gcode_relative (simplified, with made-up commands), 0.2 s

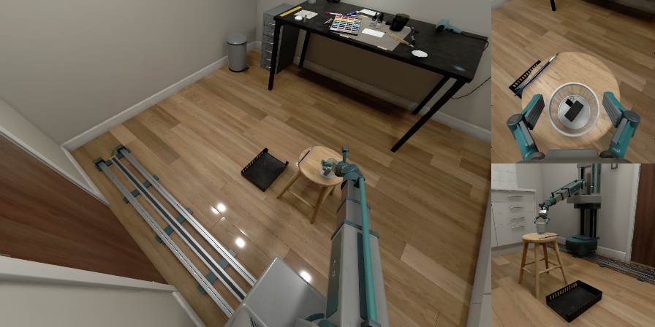R 788 266 546, 60 46 -66, 62 -79 1, 95. Base. Camera 9 217 1418, 43 38 -82, 66 -75 0

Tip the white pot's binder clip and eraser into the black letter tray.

G91 G1 X0.0 Y0.0 Z0.0 A0.0 B0.0 C0.0 S96.0
